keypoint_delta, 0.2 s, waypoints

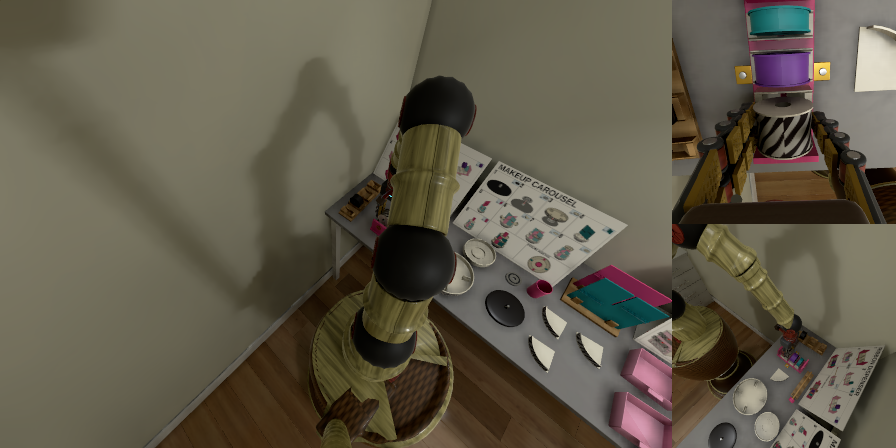R 210 846 602, 0 100 -1, 72 0 -69, 56. Base. Camera 932, 0 83 55, 100 0 0

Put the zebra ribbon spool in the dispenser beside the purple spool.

R500515499503499497497500504 B500500500
